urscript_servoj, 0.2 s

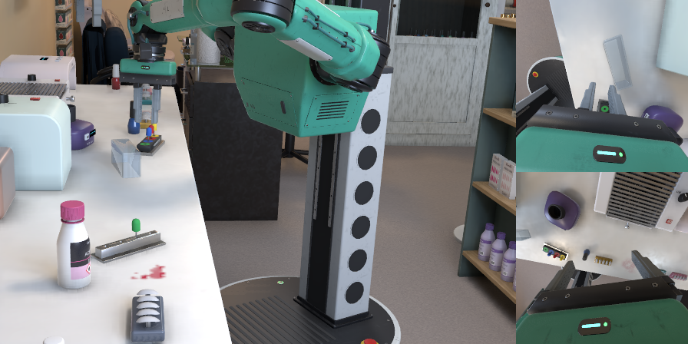R joints 147 59 -123 110 -58 98 -134, 471 -334 1060, 0 0 -100, 0 -100 0, 110. L joints 112 24 -103 114 103 -83 -42, 481 47 888, 7 8 -99, 78 -62 0, 25. Torso joints 466. Base. Camera 1091 1423 1218, -53 -80 -28, -84 54 5
servoj([2.5666, 1.0220, -2.1381, 1.9244, -1.0198, 1.7109, -2.3446]) # right
rq_move(0) # right
servoj([1.9551, 0.4160, -1.7947, 1.9848, 1.7955, -1.4502, -0.7313]) # left
rq_move(197) # left
set_torso([0.466])
set_base([0.000, 0.000, 0.0000])

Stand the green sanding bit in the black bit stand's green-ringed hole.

servoj([2.5662, 1.0229, -2.1387, 1.9254, -1.0210, 1.7103, -2.3447]) # right
servoj([1.9511, 0.5420, -1.8157, 1.9778, 1.7783, -1.4656, -0.8603]) # left
set_torso([0.467])
set_base([0.000, 0.000, -0.0001])
